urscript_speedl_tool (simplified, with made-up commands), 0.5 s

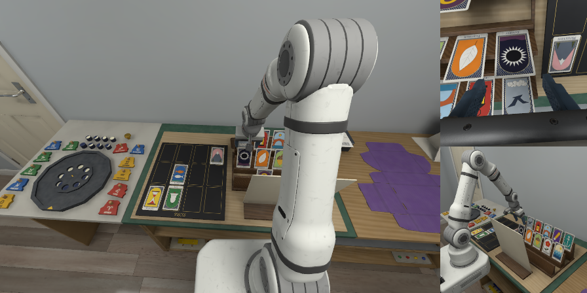R 120 602 553, 2 96 27, -100 0 6, 79. Base. Head 0 48. Camera 803, 0 74 67, 100 0 0

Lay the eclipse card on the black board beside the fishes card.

speedl(in_tool([0.000, 0.000, 0.026, 0.00, 0.00, 0.00]), a=5)
rq_move(72)
set_base([0.000, 0.000, 0.000])
set_head([0.00, 0.00])
